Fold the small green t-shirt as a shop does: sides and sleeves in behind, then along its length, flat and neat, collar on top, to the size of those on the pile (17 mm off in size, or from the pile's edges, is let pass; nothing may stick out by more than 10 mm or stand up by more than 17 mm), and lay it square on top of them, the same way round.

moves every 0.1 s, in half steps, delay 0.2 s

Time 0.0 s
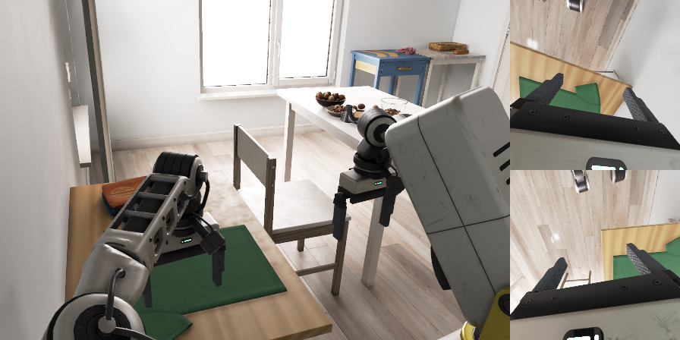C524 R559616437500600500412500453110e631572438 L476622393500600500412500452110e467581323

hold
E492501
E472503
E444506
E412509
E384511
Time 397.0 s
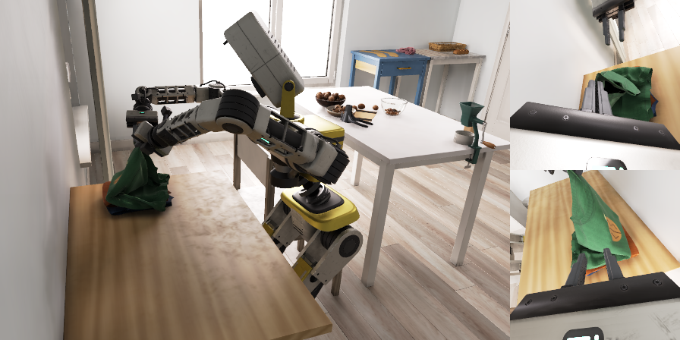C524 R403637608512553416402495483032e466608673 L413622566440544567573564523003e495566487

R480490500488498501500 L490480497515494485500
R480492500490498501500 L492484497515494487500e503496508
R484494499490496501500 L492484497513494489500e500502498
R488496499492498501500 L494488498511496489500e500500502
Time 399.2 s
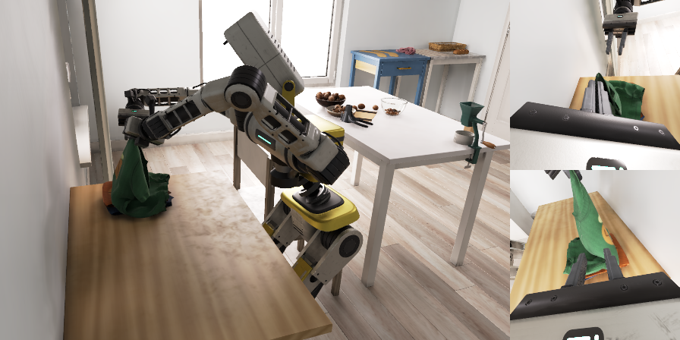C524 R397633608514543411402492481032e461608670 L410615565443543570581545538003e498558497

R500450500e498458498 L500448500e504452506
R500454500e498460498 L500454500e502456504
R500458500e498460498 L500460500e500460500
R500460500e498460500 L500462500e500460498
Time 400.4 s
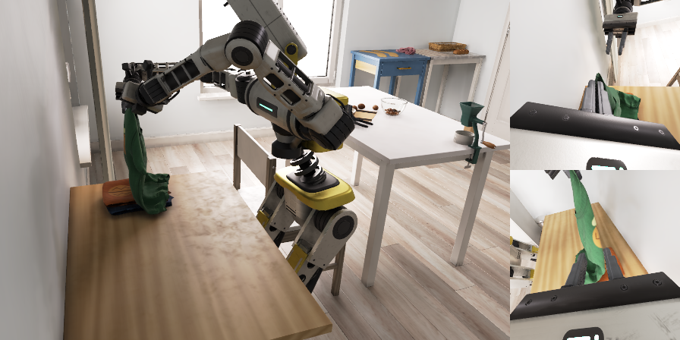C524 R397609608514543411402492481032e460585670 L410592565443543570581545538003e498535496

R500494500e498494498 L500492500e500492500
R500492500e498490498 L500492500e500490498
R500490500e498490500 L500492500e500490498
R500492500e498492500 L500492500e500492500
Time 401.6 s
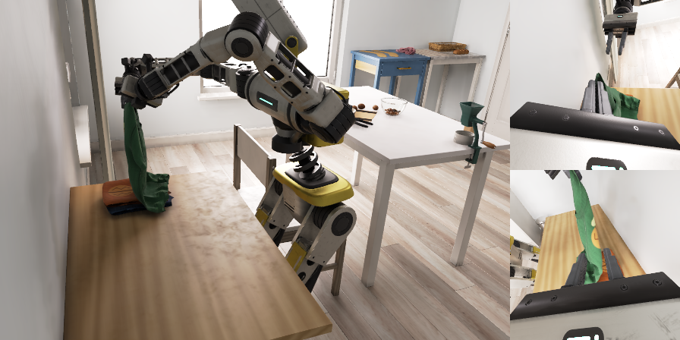C524 R397604608514543411402492481032e460580670 L410587565443543570581545538003e498530496

hold
hold
hold
hold
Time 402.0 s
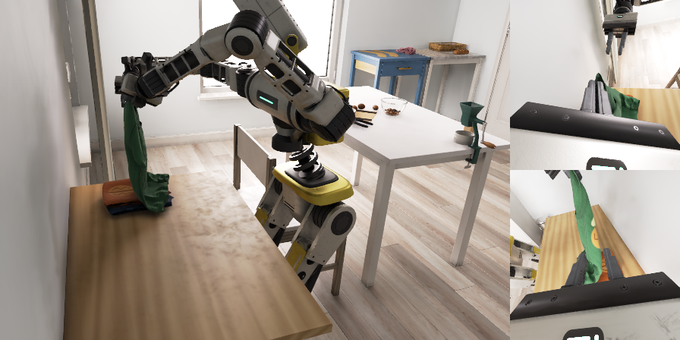C524 R397604608514543411402492481032e460580670 L410586565443543570581545538003e498530496

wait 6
Le503494514
Le506488526
L500494498502498500500
L497484488502494502500
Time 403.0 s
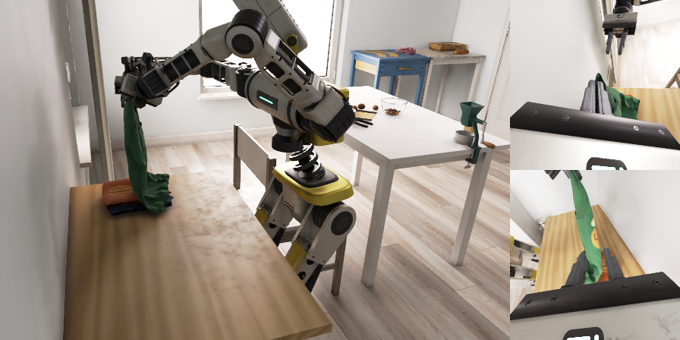C524 R397604608514543411402492481032e460580670 L410586565443543570581545538003e499528499

L494476478504490504500e507500465
L494472474504488504500e508504453
L494470470504486504500
L495468468504486504500
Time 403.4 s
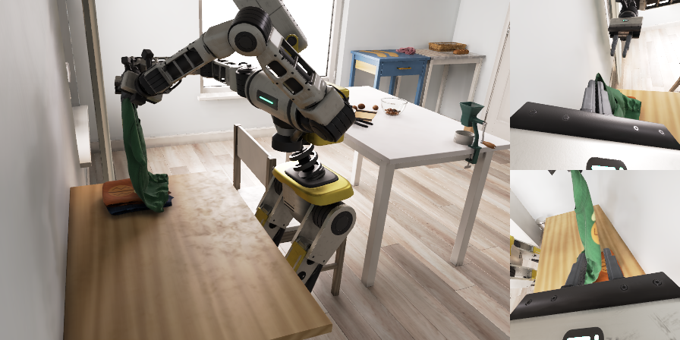C524 R397604608514543411402492481032e460580670 L409582561438540567577546544003e500528493

L497468466502486504500
L499468464502486502500
L503468464504486502500
L507470461504486500500
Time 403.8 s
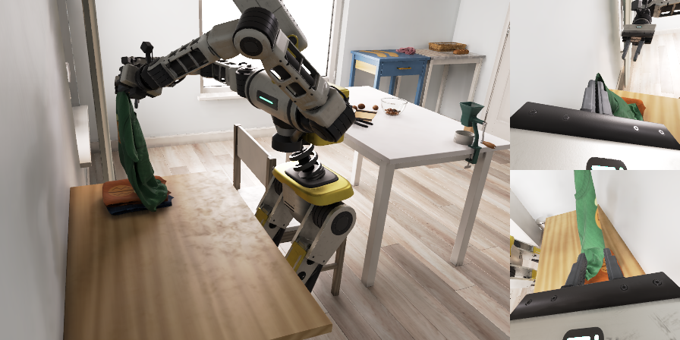C524 R397604608514543411402492481032e460580670 L408575553430537561571547553003e504527486

L509470457502486498500e527496466
L513470459500486498500e532488473
L517470459502486498500e534486479
L521474460502488496500e536494471
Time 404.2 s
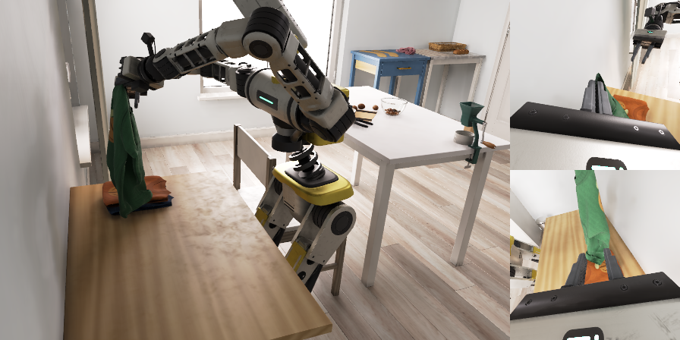C524 R397604608514543411402492481032e460579670 L410568544424536554565545561003e510526478

L527476462500490494500e533506459
L531478461498492494500e532510453
L535480463500492494500e532510455
L539482467499494492500e535510459
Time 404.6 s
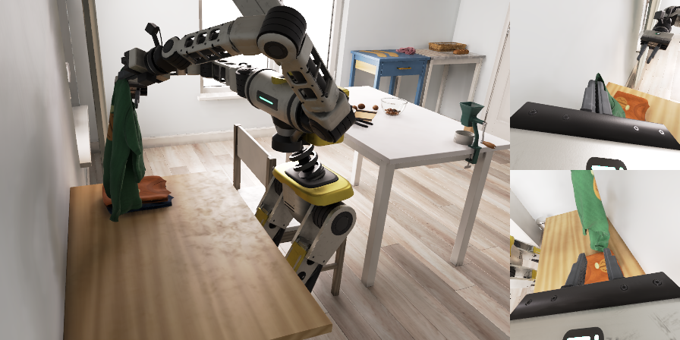C524 R397604608514543411402492481032e460580670 L416563536421539548561543566003e518526469

L544484468497496490500e537510463
L550486472497500490500e539512463
L554488476497502490500e539514463
L556488477497502492500
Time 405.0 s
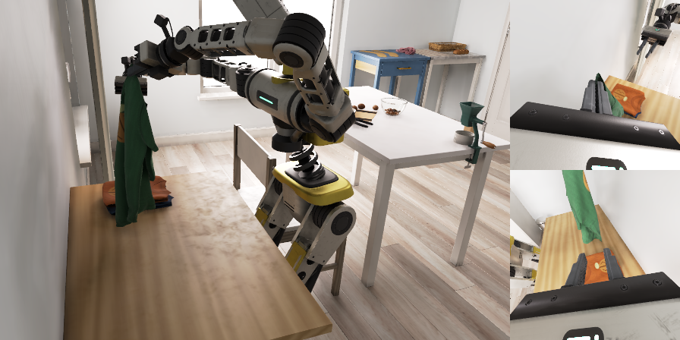C524 R397604608514543411402492481032e460580670 L426559528423545545562540568003e526529461

L559490479495504490500
L561492481495508490500
L565494483495510490500
L567496486495510490500
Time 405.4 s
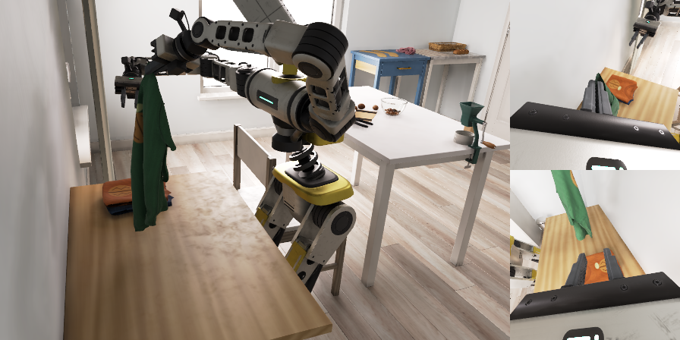C524 R397604608514543411402492481032e460580670 L439557524427551546567538564003e535532453

L569496488495512492500
L569498490493512493500
L570500492493514493500
L570500494493516493500
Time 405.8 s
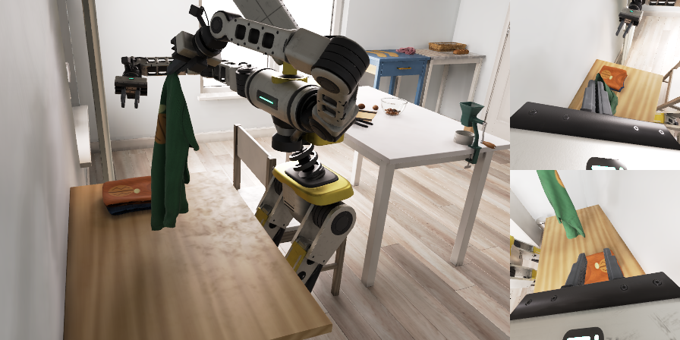C524 R397604608514543411402492481032e460580670 L454556521435558549574536557003e544538447

L570502492494516495500e539522485
L568504494494516495500e539520487
L566504497494518495500e533522487
L564506497494518497500e531524487
